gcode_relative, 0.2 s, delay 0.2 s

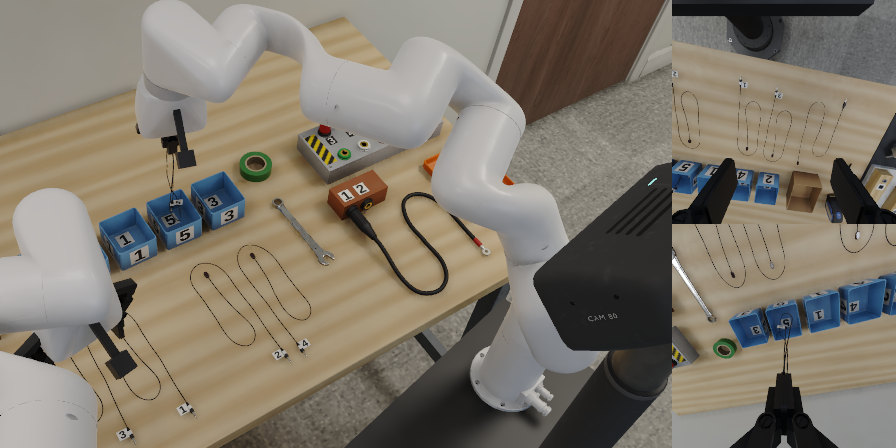R 641 -82 233, 17 -8 -98, 43 90 0, 0. L 421 232 230, 0 0 -100, 0 100 0, 89. Camera -112 459 1193, 38 -50 -78, -71 -70 11

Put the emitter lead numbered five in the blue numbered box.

T1 G91 G1 X1.4 Y-2.5 Z-24.5 A1.1 B1.8 C-8.1 S4.1
